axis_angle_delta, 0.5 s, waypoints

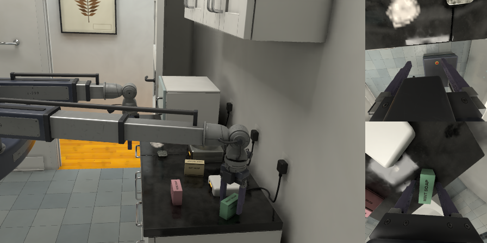R 843 -343 29, -1 0 -100, 63 -78 0, 54. L 520 170 29, 0 0 -100, 0 -100 0, 80. Camera 542 -1219 635, 14 93 -34, 99 -14 4

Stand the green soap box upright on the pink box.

right position: -0.1 0.1 -0.2; rotation: -0.07 -0.24 0.97 0.7; gripper: 2.4
left position: 0.1 0.0 -0.2
